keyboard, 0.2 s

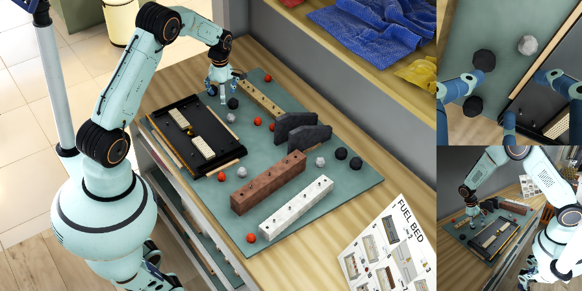R -47 1334 1547, 1 100 1, -83 1 -55, 69, tips 0 -43 146, 37 21 146, -37 21 147. Base. Camera 1436, -3 72 69, 100 5 0

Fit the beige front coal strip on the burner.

> d44 w17
